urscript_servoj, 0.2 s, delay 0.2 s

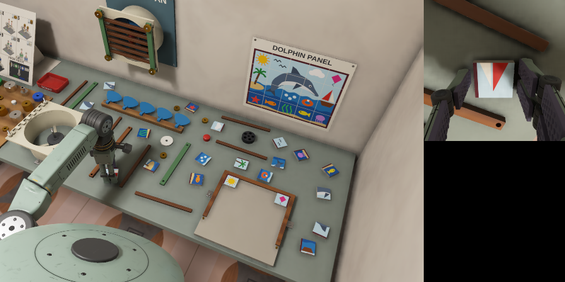R joints -97 100 84 97 79 95 63, 579 383 21, 0 0 -100, -90 -44 0, 54. Torso joints 591. Base. Camera 49 -200 1040, 60 25 -76, 42 -91 4
servoj([-1.6869, 1.7526, 1.4602, 1.6861, 1.3758, 1.6540, 1.0951])
rq_move(140)
set_torso([0.591])
set_base([0.000, 0.000, 0.0000])

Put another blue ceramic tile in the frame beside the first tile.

rq_move(172)
